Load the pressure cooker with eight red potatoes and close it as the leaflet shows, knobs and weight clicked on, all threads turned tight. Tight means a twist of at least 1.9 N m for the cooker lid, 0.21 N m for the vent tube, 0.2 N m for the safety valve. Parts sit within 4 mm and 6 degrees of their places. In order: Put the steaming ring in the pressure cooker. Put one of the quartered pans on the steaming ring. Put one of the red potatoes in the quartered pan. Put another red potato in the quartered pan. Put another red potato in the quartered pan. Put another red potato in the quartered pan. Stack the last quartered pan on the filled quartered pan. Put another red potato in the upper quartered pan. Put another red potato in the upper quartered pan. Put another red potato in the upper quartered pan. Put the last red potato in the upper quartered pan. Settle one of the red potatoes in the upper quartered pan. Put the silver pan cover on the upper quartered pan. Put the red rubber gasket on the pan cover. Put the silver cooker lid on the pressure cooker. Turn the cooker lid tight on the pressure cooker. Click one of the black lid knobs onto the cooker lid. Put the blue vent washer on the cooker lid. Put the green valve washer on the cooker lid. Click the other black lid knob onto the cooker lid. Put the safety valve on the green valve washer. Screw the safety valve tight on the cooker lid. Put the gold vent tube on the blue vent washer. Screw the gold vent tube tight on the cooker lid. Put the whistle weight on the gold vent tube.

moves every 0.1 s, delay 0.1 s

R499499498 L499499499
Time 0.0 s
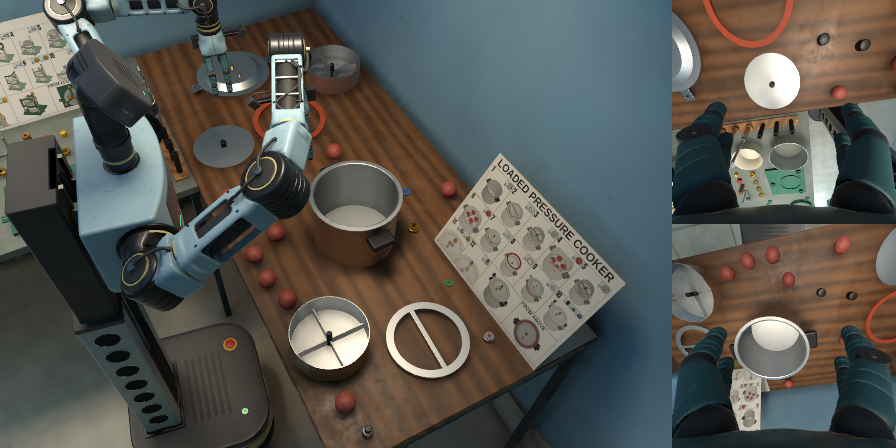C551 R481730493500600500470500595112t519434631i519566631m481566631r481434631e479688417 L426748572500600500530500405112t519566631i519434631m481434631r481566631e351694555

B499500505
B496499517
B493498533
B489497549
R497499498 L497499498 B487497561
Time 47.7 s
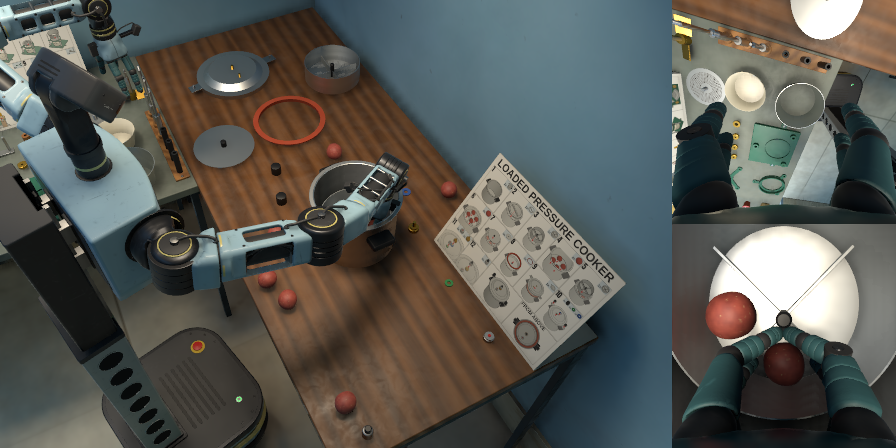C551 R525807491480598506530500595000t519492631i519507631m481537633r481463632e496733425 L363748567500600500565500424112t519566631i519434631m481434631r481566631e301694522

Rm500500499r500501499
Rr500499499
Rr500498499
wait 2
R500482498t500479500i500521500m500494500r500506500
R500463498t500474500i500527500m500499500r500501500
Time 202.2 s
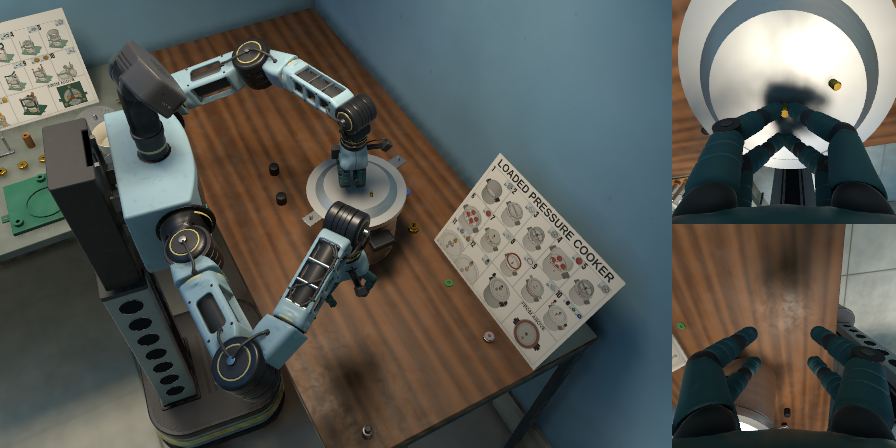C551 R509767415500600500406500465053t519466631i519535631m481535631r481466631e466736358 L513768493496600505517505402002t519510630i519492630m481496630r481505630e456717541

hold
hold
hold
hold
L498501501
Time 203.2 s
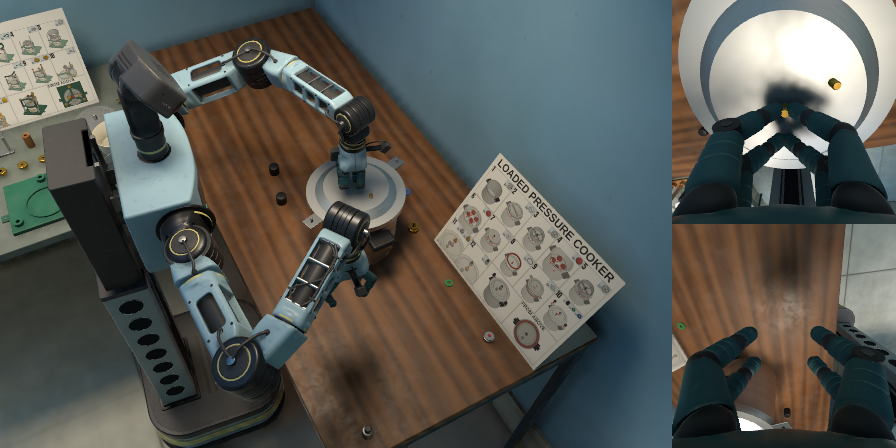C551 R509767416500600500406500465053t519466631i519535631m481535631r481466631e466736358 L512770494496600504518504402002t519510630i519492630m481496630r481505630e456718542

L498501500
hold
L498500501
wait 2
L498498501
Lt499475485i501539467
Li501539467
Li501539467
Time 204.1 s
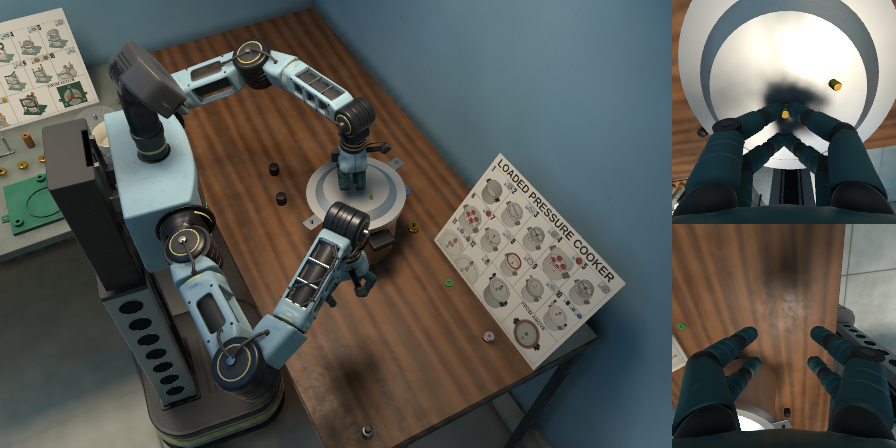C551 R509767415500600500406500465053t519466631i519535631m481535631r481466631e466736358 L513770494496600504518504402002t519510630i519492630m481496630r481505630e456718542

L498498501i501539467
Li501539467
Lm500535470r500465470
Lm500534470r500466470
L498499501t500482491i500530479m500525481r500475481
Lt500494498i500510496m500506496r500494496
Lt500501500i500499500m500495500r500505500
Lt500503500i500497500m500493501r500507501
Lt500505500i500494500m500490501r500510501
Lt500508500i500491500m500488501r500512501
Lt500507500r500509501
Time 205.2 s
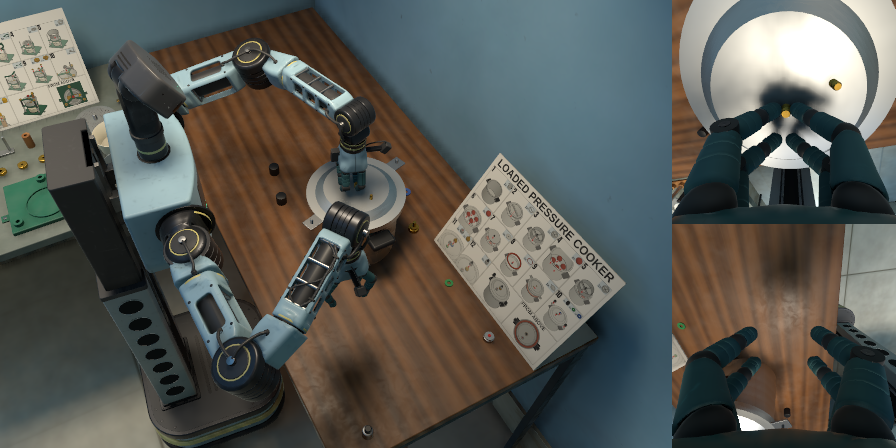C551 R509767415500600500406500465053t519466631i519535631m481535631r481466631e466736358 L513770494496600504518504402009t519514630i519489631m481489630r481511630e456718542

Lt500502501
hold
hold
hold
R498499504500499500500t500501500i500499500m500499500r500501500 L498498501t499501499i500498500m500498500r500502500
R495499519501496501500t500505500i500495500m500495500r500505500 L498487501t499515499i500486500m500487500r500514500
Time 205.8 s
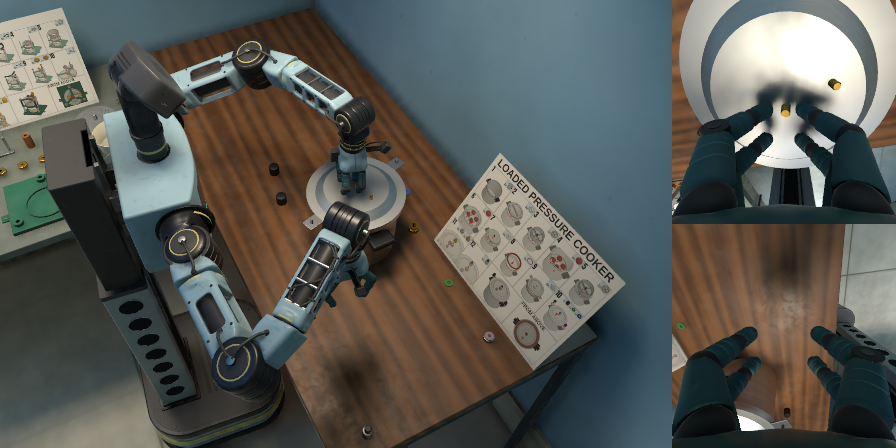C551 R509767415500600500406500465053t519466631i519535631m481535631r481466631e466736358 L513770493497600504518504402022t519519631i519481631m481480631r481520631e456718542

R490499538503491502500 L497474503t500529499i500474500m500475500r500525500
R485499560505485503500t500505500i500495500m500495500r500505500 L497463512497498499500t500535500i500465500m500466500r500534500
R481499575506481504500t500505500i500495500m500495500r500505500 L495462526494496498500t500533500i500463500m500464500r500536500
R480499584507479505500t500506500i500494500m500494500r500506500 L493474546489493497500
R480499584507480505500t500506500i500494500m500494500r500506500e547490548 L491489562485490496500t500511500
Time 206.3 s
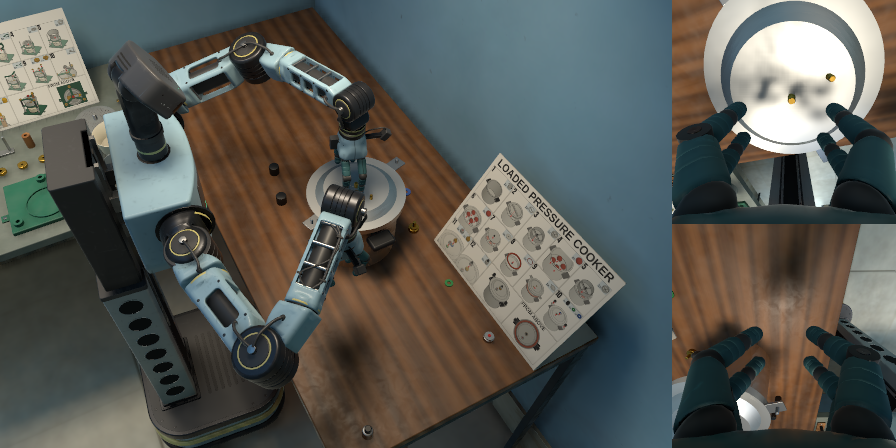C551 R506766431497600504412499452041t519472631i519529631m481529631r481471631e476734364 L512760496497600501520502402091t518555631i519449632m481448632r481552632e454715545

R482501572507483504500t500506500i500494500m500494500r500506500e537492544 L490502573482488496500i500495499
R485503555506487502500t500506500i500494500m500494500r500506500e525493534 L489508577480488496500
R490503532504492501500t500506500i500494500m500494500r500506500e514498520 L488513577480488497500
Rt500506500i500494500m500494500r500506500 L488518574480488498500
R497500504t500506500i500494500m500494500r500506500 L489526568482489499500
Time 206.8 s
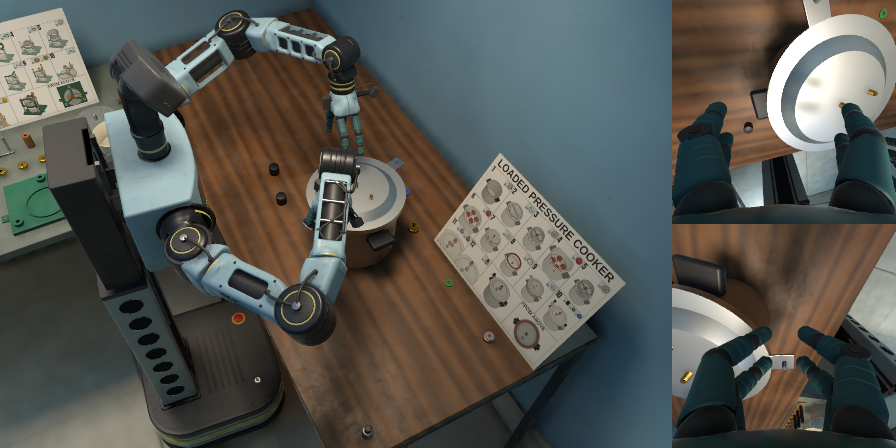C551 R500767459491599509425499433023t519481631i519521631m481521631r481480631e491731381 L509759524505597477534476409112t518566631i519434631m481434631r481566631e441720574

Rt500506500i500494500m500494500r500506500 L491533559484491499500
R499500500501500500500t500506500i500494500m500494500r500506500 L494535541489494500500
Rt500506500i500494500m500494500r500506500 L496532524
Rt500506500i500494500m500494500r500506500 L498521509
Rt500506500i500494500m500494500r500506500 L499511502500499500500
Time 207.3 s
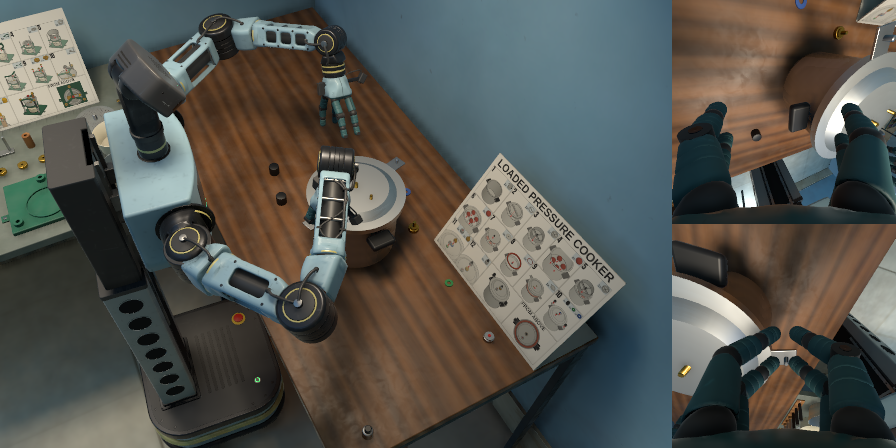C551 R499767460490599511426500433006t519490631i519512631m481512631r481488631e491731381 L506772546510590458544458421112t518566631i519434631m481434631r481566631e427732588

Ri500494500m500494500r500506500 L499503499
Rt500503498i500496498m500496498r500504498
R499499500t500510495i500485493m500486493r500514493
Rt500504498i500493497m500494497r500506497
Rt500504499
Rt500503499
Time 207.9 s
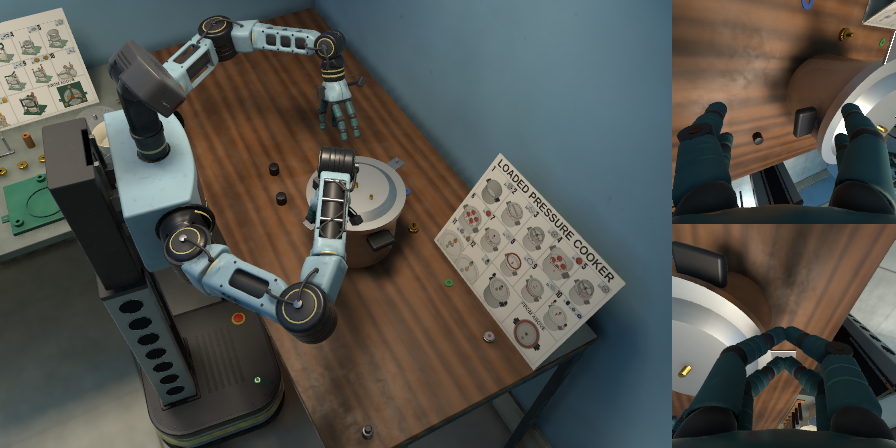C551 R499767460490599511426500433000t519495631i519507631m481506631r481494631e491731381 L506774547510590458545458421112t518566631i519434631m481434631r481566631e427733588

Rm500495498r500505498 L500499499
Ri500494497
hold
Rt500503498m500496498r500504498 L499500499
hold
Ri500495498
Rt500503499
R499505500 L499506500
R499516500t500502499 L499519499
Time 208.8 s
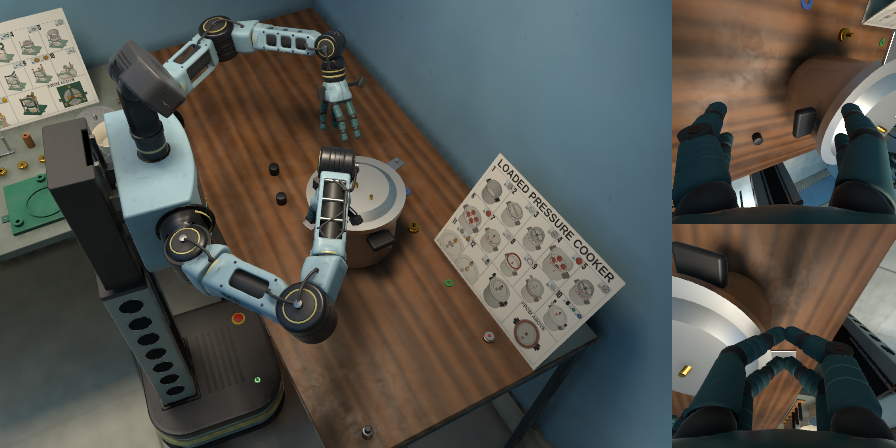C551 R499767460490599511426500433000t519495631i519507631m481507631r481494631e491731381 L507774546510590458545458421112t518566631i519434631m481434631r481566631e427733588

R499525500500499500500 L499530499e499509501
R498529501 L499537499e499510501
R495524503500500500500i500496498m500496498r500504498 L499537500
R492515506500502500500 L498536500
R487506509500506500500 L498533500
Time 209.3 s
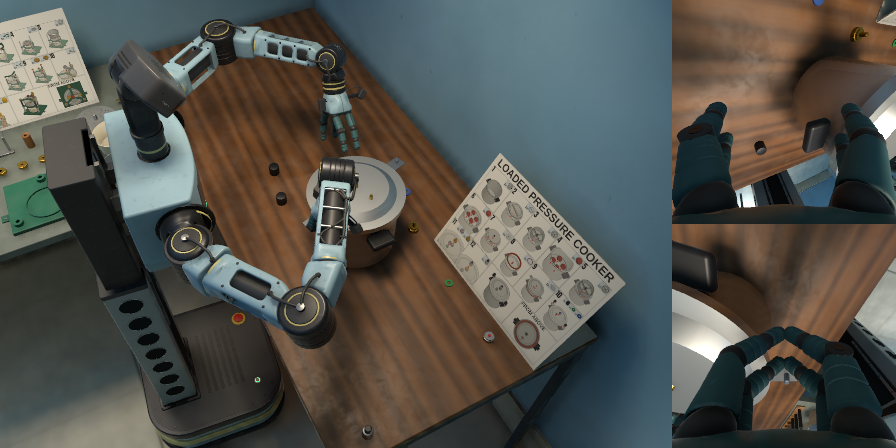C551 R499776461490599511426500432000t519495631i519507631m481507631r481494631e491734380 L507786546510590458545458421112t518566631i519434631m481434631r481566631e427736588

R482501512500512500500 L496529499
R477500517500520500500 L495522498
R471500524500528500500 L493512497
R469499531501533500500r500503498 L493505498
R469499536501536500500e515490534
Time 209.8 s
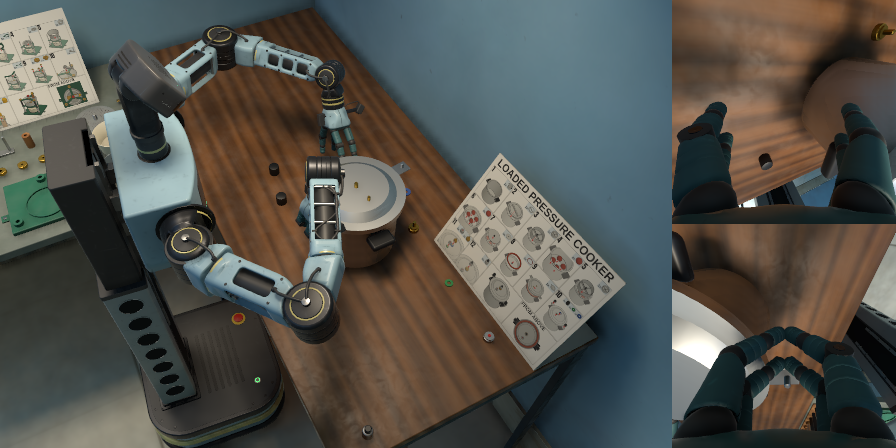C551 R492778466492599512415500448000t519495631i519507631m481507631r481494630e493734384 L506797545510590458545458421112t518566631i519434631m481434631r481566631e426740589

R472499540501537500500m500496498e516489541 Lr500499500
R475499542501538500500t500502499r500503499e515487548 L497499498
R480500544501538500500e513488552 Lr500497501
R485499546501538500500e510488554
R491500547501538500500e506488555 L497499498r500497501
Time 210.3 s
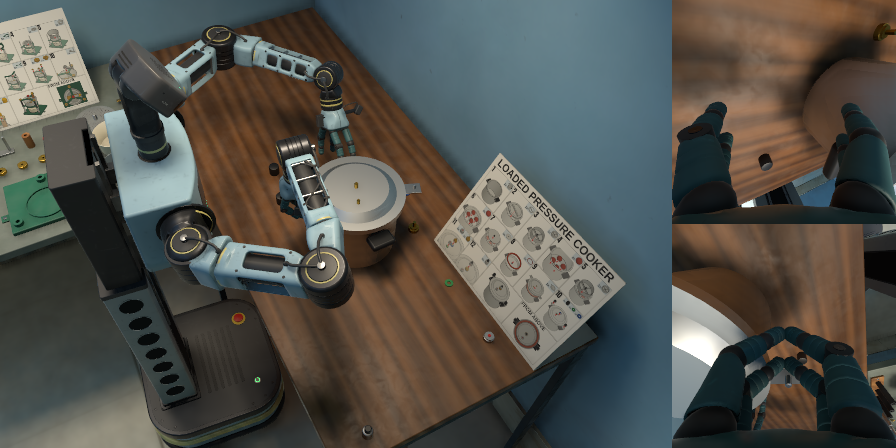C551 R482778483500599514400501498000t519494631i519507631m481507630r481494630e500730401 L505797546510590458546458422112t518566631i519434631m481434631r481568630e425740589

R496499548501538500500 L496499498r500496501
R500499546501536500500 L495499497
R504499542501533500500 L494499497r500496502
R506499535501529499500i500497498 L494499496
R508499530501525499500m500497499 L494499496r500496502
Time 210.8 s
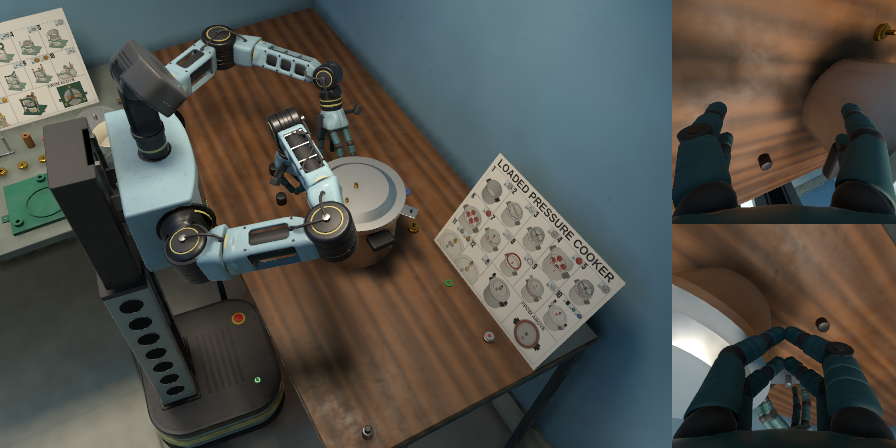C551 R481778502507599512412500548000t519494631i519507631m481507630r481494630e501725423 L505797545511590458546458422112t518566631i519434631m481434631r481567630e425740589

R508499524501521499500 L494499496r500495502
R508499519501518500500
R508499515502515500500
R507499512501512499500 Lr500495502
R507499511501509499500
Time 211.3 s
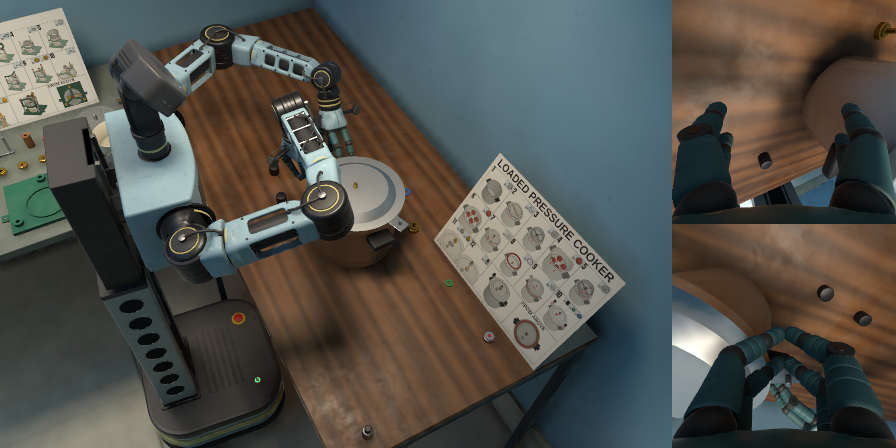C551 R484778512510599509431501573000t519495631i519508630m481506630r481493630e499724434 L504797545511590457546458422112t518566631i519434631m481434631r481566631e424740590

hold
hold
hold
Lr500497501
hold
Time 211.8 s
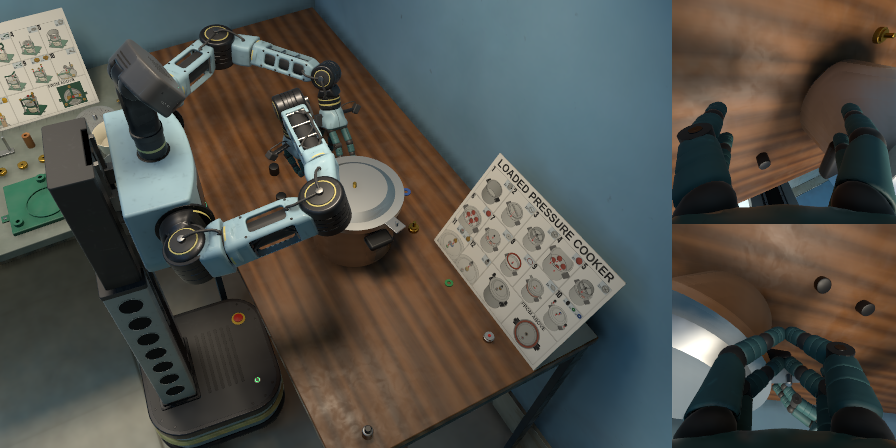C551 R484778515511599508437501578000t519495631i519508630m481507630r481493630e499724436 L504797546512590457548457424112t518566631i519434631m481434631r481565632e424740590

Lr500498501
R506499502501501499500 L494501495
R506499503
R507499503501502499500 L494501494
R507499504 Lr500498501
R507499504501502499500 Lr500498500
hold
L493501493r500499500
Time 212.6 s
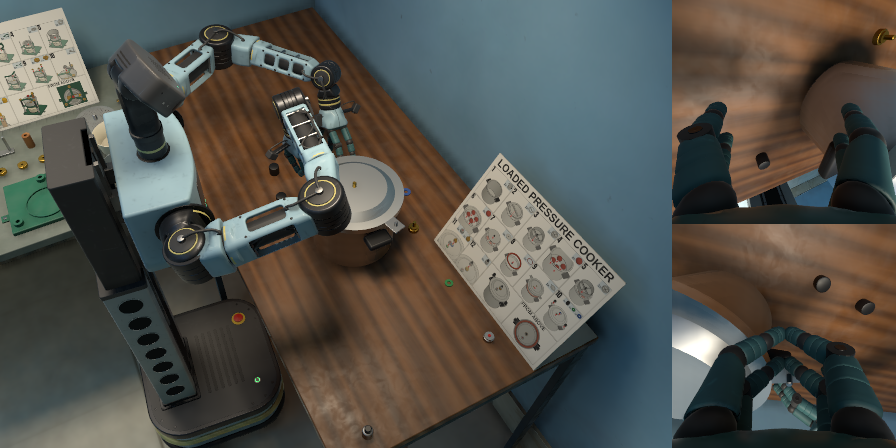C551 R484778515511599508438500578000t519495631i519508630m481507630r481494630e499724437 L504797546512590457549457424112t518566631i519434631m481434631r481565631e424740590

hold
L493500493
hold
R503498499t500499499i500499499m500499499r500501499e500496497 L497500496
R496497493t500489501i500508501m500509501r500491501 L503500501
R492487491t500479501i500519501m500519501r500480501 L506491505
R492473492t500478501i500521501m500521501r500478501 L506475505r500499501
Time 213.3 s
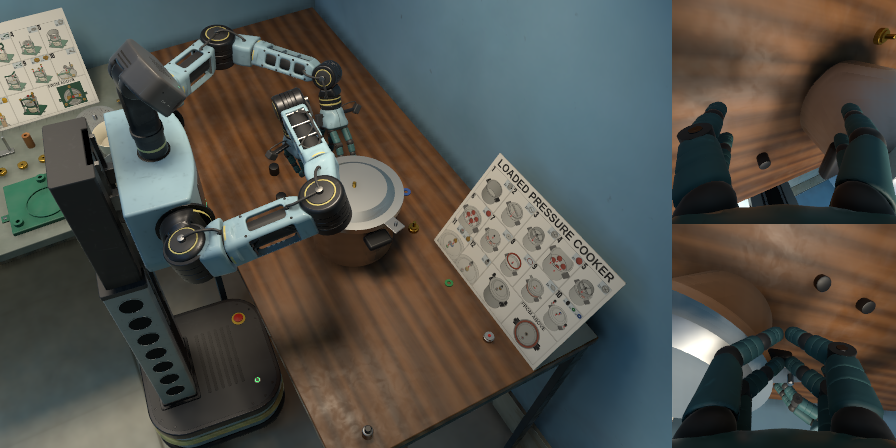C551 R484778514512599509438500579006t519489631i519511631m481510631r481491631e499723436 L505797546511590457548458423112t518566631i519434631m481434631r481566631e425740590

R488467500499505502500r500483500 L504457503
R481473514498514505500t500494500i500507500r500492500 L500445500r500501500
R471490527496523508500m500503500 L495449495
R465508536495529510500t500501500e480502549 L489464490
R468529532495526509500m500499500e483512543 L487482488
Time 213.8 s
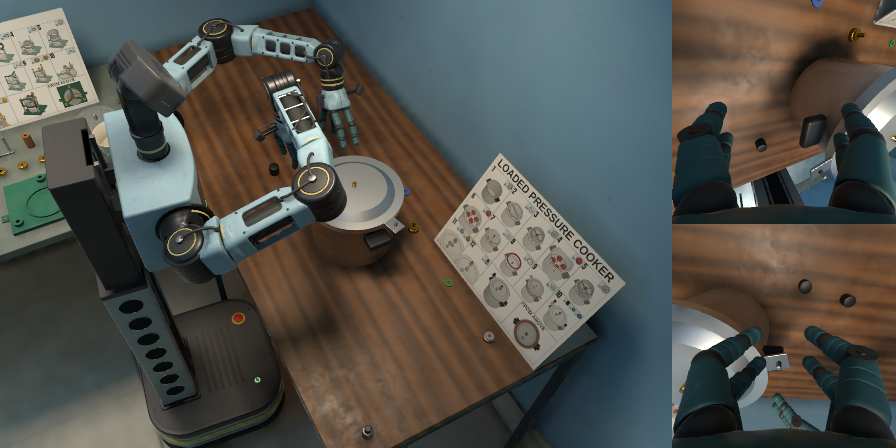C551 R477768519507600504452499588042t519471632i519528631m481529632r481472631e496719441 L506780547511590458545458421112t518566631i519434631m481434631r481565632e426735589

R479552521497517506500e491522529 L490493491
R489569508499508503500e500531514 L495497494
R497580501t500501500i500499500r500501500e504537507
R499576498e503535506
R499564498e502529503
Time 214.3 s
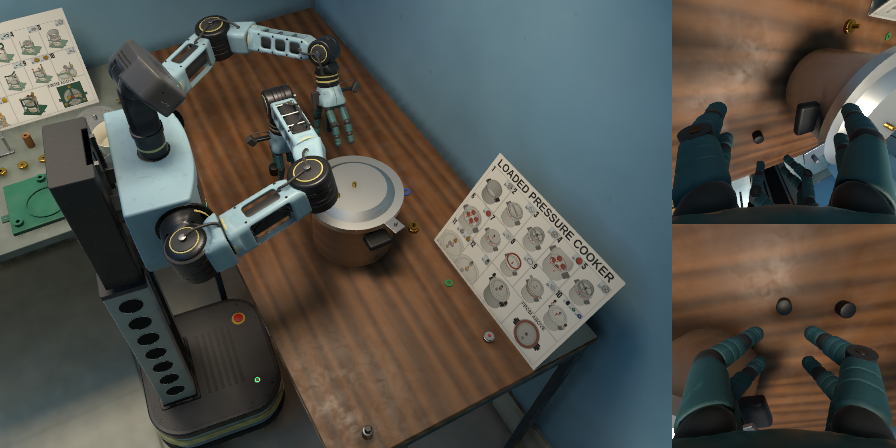C551 R470792526500600499471501596040t519472632i519528632m481528632r481472631e492728453 L503777544510590458545458421112t518566631i519434631m481434631r481566631e424734590

R499544498
R499524498
hold
hold
hold
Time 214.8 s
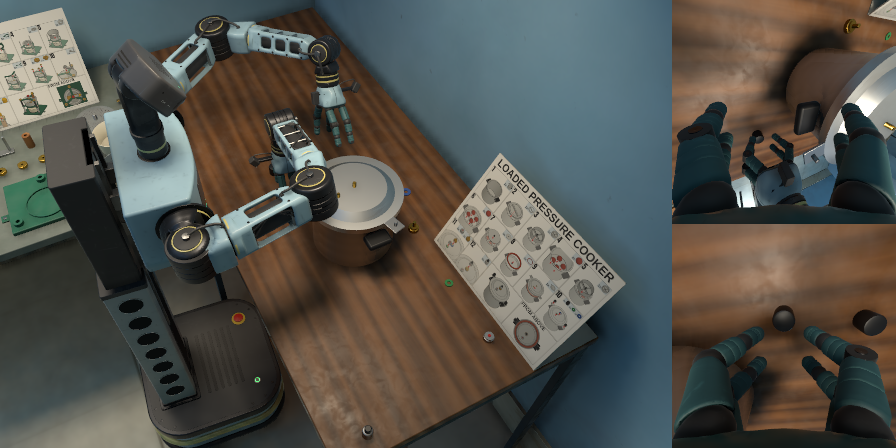C551 R470807526500600500471501596039t519472632i519528632m481528632r481472631e492736455 L503777544510590458545458421112t518566631i519434631m481434631r481566631e424734590

hold
R499501499
R499503498
R499515498
R499526498
R499531499
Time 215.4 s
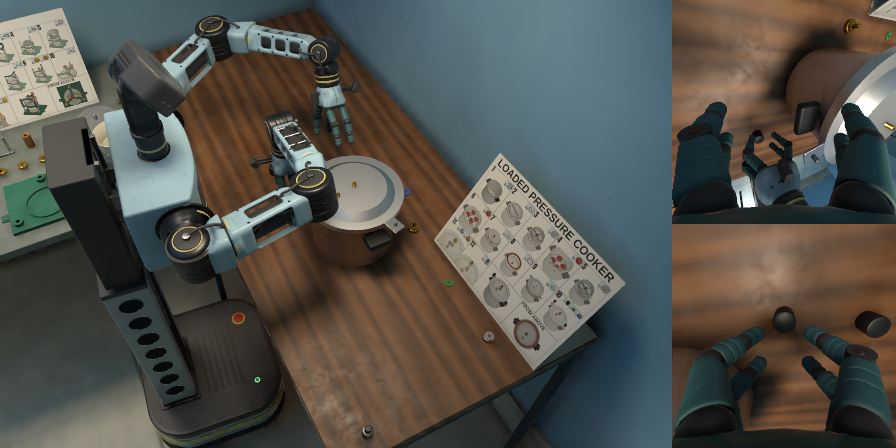C551 R470809526501600500471500596039t519472632i519528632m481528632r481472631e493736455 L503777544510590458545458421112t518566631i519434631m481434631r481566631e424734590

R499527499
R499516499
hold
hold
hold
